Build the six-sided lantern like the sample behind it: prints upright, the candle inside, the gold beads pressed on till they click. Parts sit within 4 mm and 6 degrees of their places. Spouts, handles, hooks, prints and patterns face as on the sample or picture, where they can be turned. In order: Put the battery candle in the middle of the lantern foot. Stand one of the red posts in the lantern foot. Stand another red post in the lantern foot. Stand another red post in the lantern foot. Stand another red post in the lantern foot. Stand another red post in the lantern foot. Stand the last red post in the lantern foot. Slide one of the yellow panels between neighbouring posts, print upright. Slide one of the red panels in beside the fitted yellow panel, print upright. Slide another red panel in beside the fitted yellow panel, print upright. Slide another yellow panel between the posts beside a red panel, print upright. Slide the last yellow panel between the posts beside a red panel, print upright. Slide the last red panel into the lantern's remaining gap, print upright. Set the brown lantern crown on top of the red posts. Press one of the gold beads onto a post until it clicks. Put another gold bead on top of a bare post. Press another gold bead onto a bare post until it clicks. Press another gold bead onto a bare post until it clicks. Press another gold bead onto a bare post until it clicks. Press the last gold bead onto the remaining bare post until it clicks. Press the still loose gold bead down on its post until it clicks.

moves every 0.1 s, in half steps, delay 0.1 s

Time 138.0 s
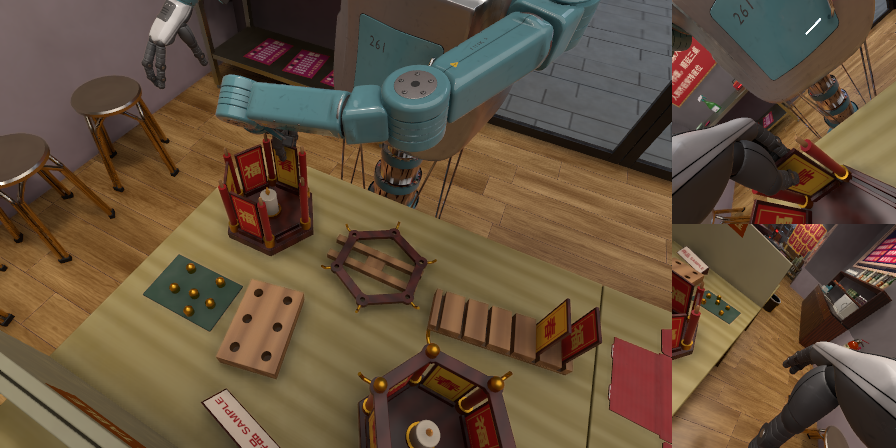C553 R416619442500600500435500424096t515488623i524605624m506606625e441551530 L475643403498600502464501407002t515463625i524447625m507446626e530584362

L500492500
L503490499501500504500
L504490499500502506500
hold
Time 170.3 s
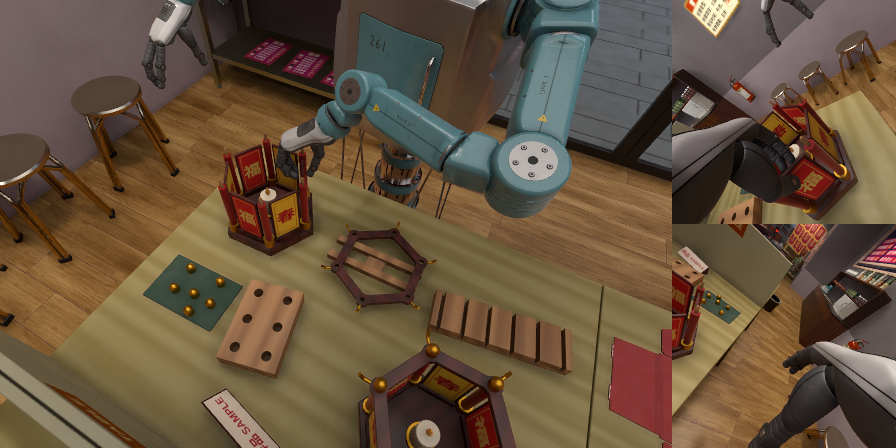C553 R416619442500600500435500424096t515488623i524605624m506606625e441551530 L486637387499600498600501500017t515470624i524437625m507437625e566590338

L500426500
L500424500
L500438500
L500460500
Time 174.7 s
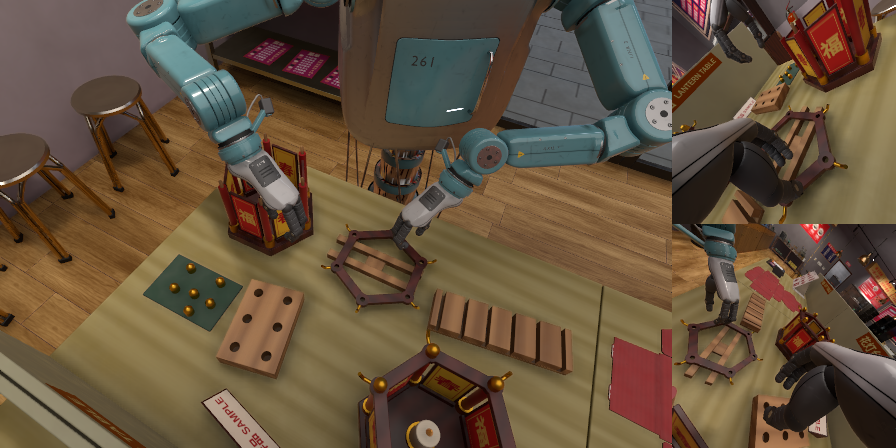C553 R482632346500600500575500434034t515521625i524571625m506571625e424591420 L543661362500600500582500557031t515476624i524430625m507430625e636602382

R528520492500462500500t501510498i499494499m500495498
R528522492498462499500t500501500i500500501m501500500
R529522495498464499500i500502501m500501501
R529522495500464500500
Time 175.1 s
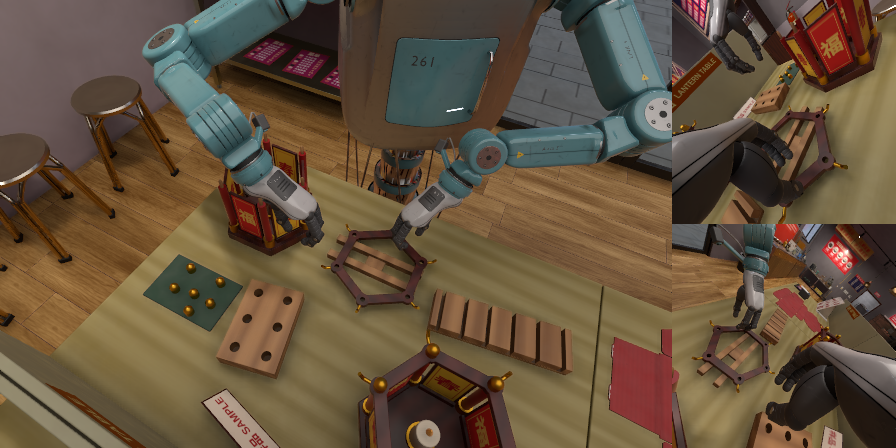C553 R488637345500600500590500457029t515525624i524569626m507569625e430599413 L543661362500600500582500557031t515476624i524430625m507430625e636602382

R530520493500462500500
R528520492500462500500
R528522492500462500500
R530522493499462502500
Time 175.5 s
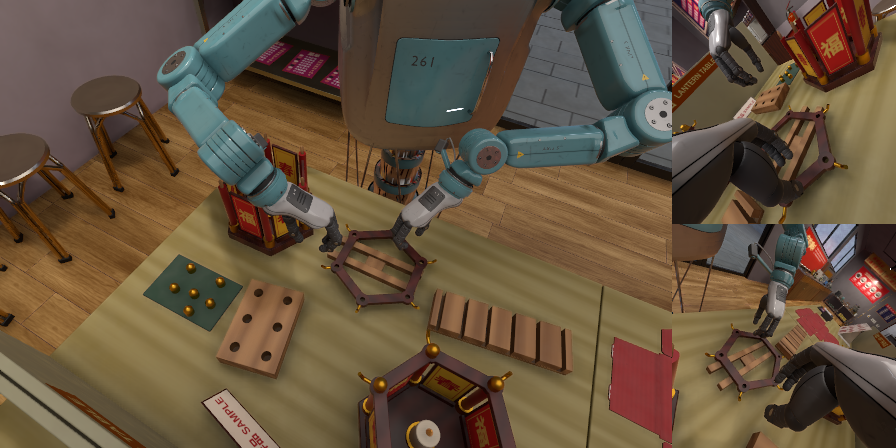C553 R494641343500600500599500484031t515524624i524570626m506570625e437605405 L543661362500600500582500557031t515476624i524430625m507430625e636602382

R530522493499464502500
R530522493500464500500
R530520493500462500500
R528520492500462500500
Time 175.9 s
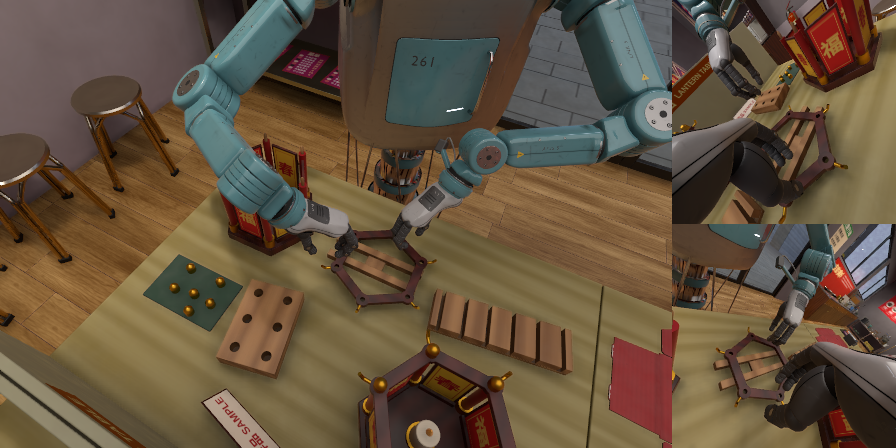C553 R501646342500600500599500512031t515524624i524570626m506570625e445608397 L543661362500600500582500557031t515476624i524430625m507430625e636602382

R527520494500464500500
R527520494500464500500
R523518495500464500500
R516514495500462500500
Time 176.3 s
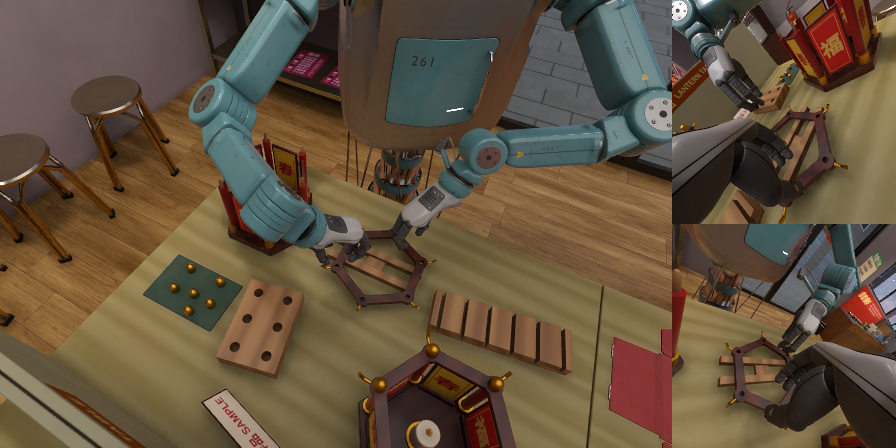C553 R506650341500600500592500539031t515524624i524570626m506570625e453609390 L543661362500600500582500557031t515476624i524430625m507430625e636602382

R514514496500464500500
R518524497500474500500
R520538496499486502500
R516544495
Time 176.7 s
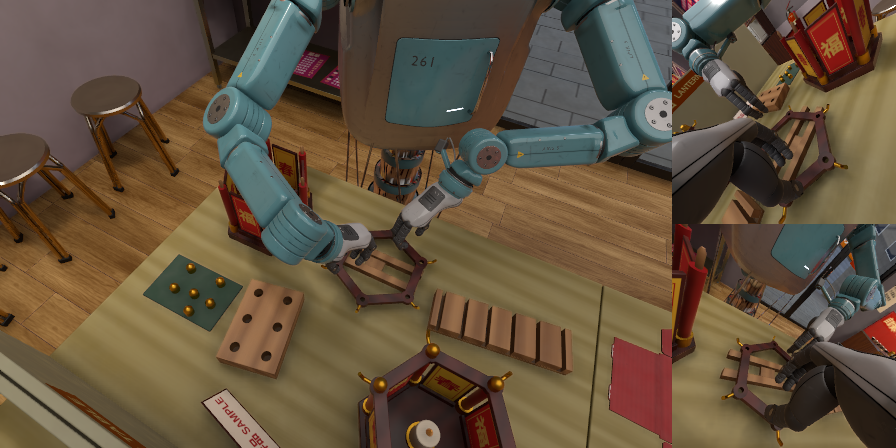C553 R510655340500600500583500556031t515524624i524570626m506570625e460610385 L543661362500600500582500557031t515476624i524430625m507430625e636602382

R509540497
R504524501
R500508500
R500502500
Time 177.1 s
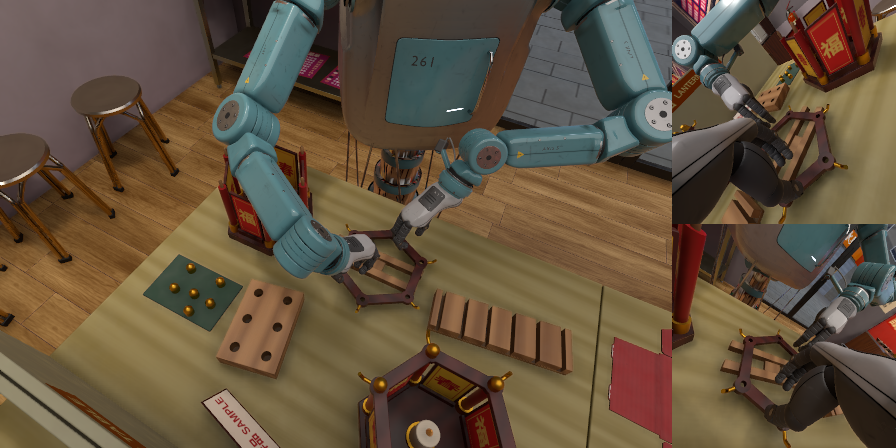C553 R511661340500600500582500557031t515524624i524570626m506570625e462611385 L543661362500600500582500557031t515476624i524430625m507430625e636602382

hold
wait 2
R499512497 L503512499502502501500
R499524497501498498500 L503524499
R501532498 L502532501
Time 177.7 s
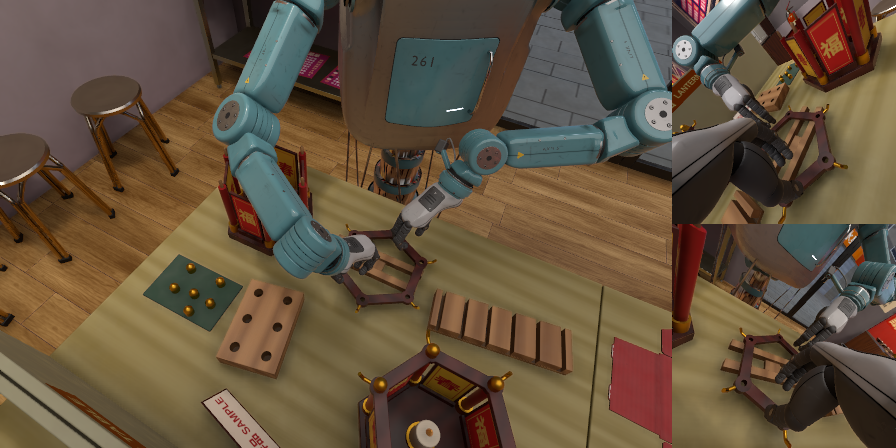C553 R511663339500600500583500557031t515524624i524570626m506570625e463612385 L544663362500600500583500556031t515476624i524430625m507430625e636603383

R500534500 L500534500
R500532500 L500534500
R500526500 L500526500
R500516500 L499516502
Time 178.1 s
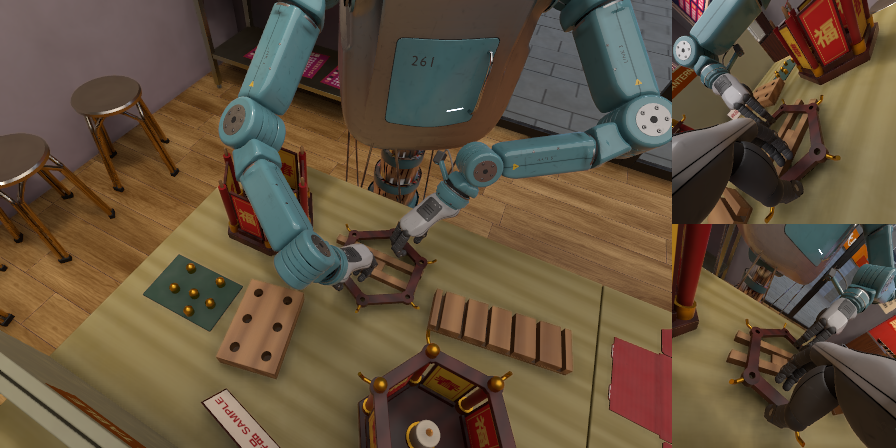C553 R511670339501600500582499557031t515524624i524570626m506570625e465614385 L544670362500600500583500556031t515476624i524430625m507430625e635607384

hold
L500500500
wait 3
Rt500503500i500496500m500497500 Lt500496500i500502500m500502500
Rt500505500i500494500m500495500 Lt500494500i500504500m500505500
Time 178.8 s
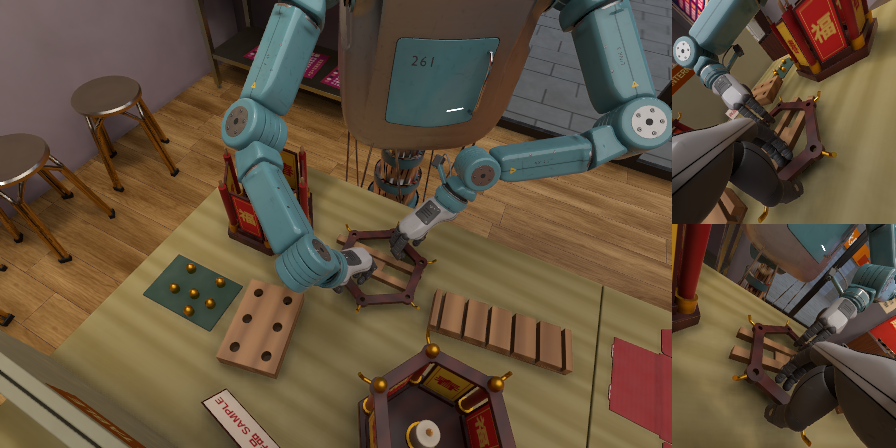C553 R511671339500600500582499557031t515524624i524570626m506570625e465614385 L544671362500600500583500556031t515476625i524430625m507430625e635607385

Ri500494500m500495500 Lt500494500i500504500
Rt500504500i500494500m500495500 Lt500495500i500504500m500505500
Rt500504500i500494500m500495500 Lt500496500i500504500m500505500
Rt500504500i500494500m500495500 Lt500495500i500504500m500505500
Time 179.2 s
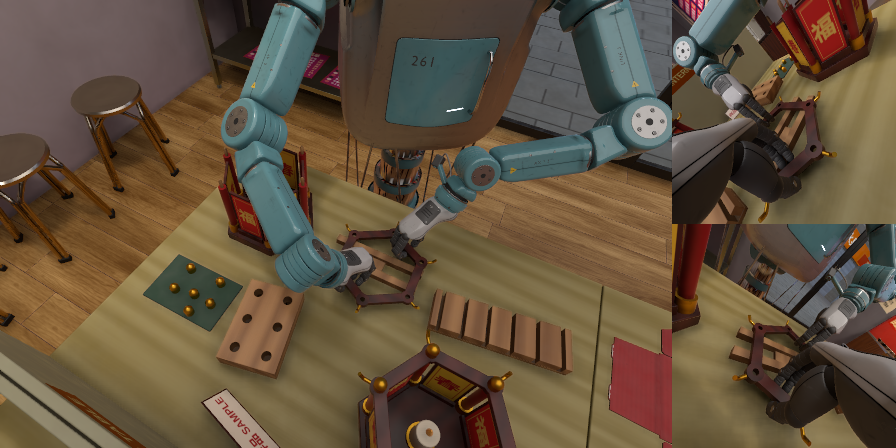C553 R511671339500600500582499557019t515529624i524563626m506564625e465614385 L544671362500600500583500556019t515469625i524435625m507436625e635607385

Rt500504500i500498499m500495500 Lt500495500i500504500m499500500
Rt500501500i500497499m500499499 Lt500499500i499500500m499501500
Rt500504498i499495498m500498498 L500502500t500496498i499502499m500503498
Rt500505498i499495499 Lt500495498m500504498
R500498500t500506499i499495499m500497499 L500498500i500504499m500505498
